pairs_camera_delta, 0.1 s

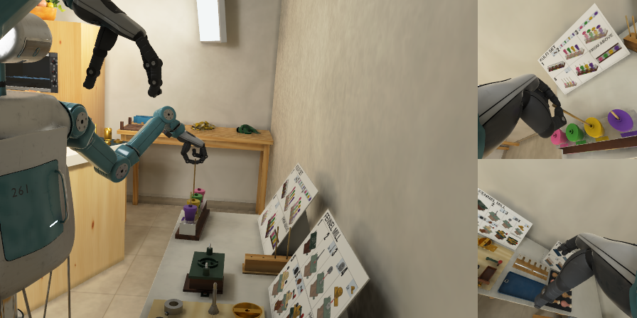R -189 -120 723, -7 97 21, 96 12 -23, 96, tips 15 -12 123, 21 106 124, 4 106 125. L -165 22 1722, 3 96 27, -97 9 -24, 0, tips 17 -37 106, 19 -52 108, 6 -45 63. Base. Camera 662, 7 -97 -21

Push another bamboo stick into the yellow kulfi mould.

L: position x=-1 y=+11 z=+3 rotation rx=+0.2 ry=+0.0 rz=-0.1 thumb thumb_x=+0 thumb_y=-5 thumb_z=-2 index index_x=+1 index_y=+5 index_z=-3 middle middle_x=+0 middle_y=+1 middle_z=+1 | base forward=+0 left=+0 turn_left=+0.0
